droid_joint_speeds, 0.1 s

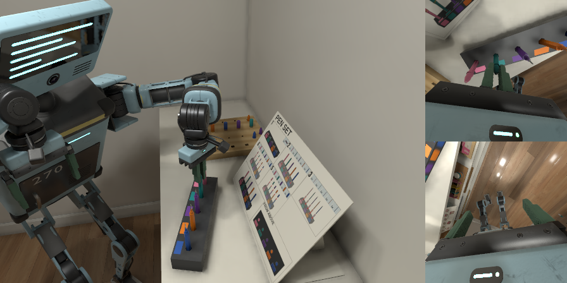R joints 150 34 -80 121 -56 99 -88, 347 -115 1065, 0 0 -100, 0 -100 0, 110. L joints 128 49 -85 110 -83 97 -120, 488 230 929, 0 0 -100, -2 -100 0, 12. Torso joints 334. Base. Camera 952 -259 1489, -54 65 -54, 79 62 -4

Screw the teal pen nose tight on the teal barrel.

[0.00, 0.00, 0.00, 0.00, 0.00, 0.00, 0.00, 0.00, 0.00, 0.00, 0.00, 0.00, 0.00, 0.00, 0.26, 0.75, 0.000, 0.000, 0.000, 0.00]
